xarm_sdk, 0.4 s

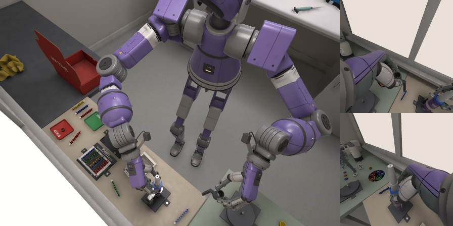R 579 23 967, -21 58 -79, 95 32 -1, 17, tips 15 24 124, 16 69 126, 7 44 66, -10 41 58. L 540 225 1078, 36 -55 -75, -84 -54 0, 20, tips 15 -29 125, 21 -65 125, 4 -65 126, -12 -60 122. Base. Camera 751 128 1737, -51 -22 -83, -45 89 4
right.set_servo_cartesian([579.3, 23.0, 966.8, -179.5, -38.2, 108.5])
right.set_gripper_position(154)
right.move_thumb(15.3, 24.1, 124.2)
right.move_index(15.9, 69.0, 125.6)
right.move_middle(6.6, 44.0, 65.5)
right.move_ring(-9.7, 40.9, 57.8)
left.set_servo_cartesian([540.3, 224.7, 1077.8, -179.7, -41.2, -57.6])
left.set_gripper_position(181)
left.move_thumb(15.4, -29.2, 124.7)
left.move_index(20.8, -64.6, 125.3)
left.move_middle(4.1, -64.6, 125.7)
left.move_ring(-12.3, -59.8, 121.8)
base.move(0.0, 0.0, 0.0)

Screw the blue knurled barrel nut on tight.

right.set_servo_cartesian([577.0, 23.0, 965.5, -179.8, -38.5, 77.5])
right.set_gripper_position(19)
right.move_thumb(16.0, 38.3, 120.7)
right.move_index(17.5, 52.6, 121.1)
right.move_middle(6.6, 44.0, 63.2)
right.move_ring(-10.3, 42.6, 55.8)
left.set_servo_cartesian([540.5, 224.4, 1078.0, -179.6, -41.2, -57.6])
left.set_gripper_position(45)
left.move_thumb(16.8, -39.3, 122.4)
left.move_index(20.6, -56.7, 123.2)
left.move_middle(4.2, -61.7, 124.4)
left.move_ring(-12.3, -59.8, 121.7)
